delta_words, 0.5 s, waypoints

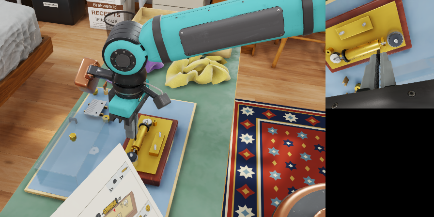R -61 552 566, 0 100 1, -35 0 -94, 5. Camera 662, 1 65 76, 100 -2 0

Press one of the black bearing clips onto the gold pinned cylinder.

R right 6 down 14 near 14 ccw 7 close 5
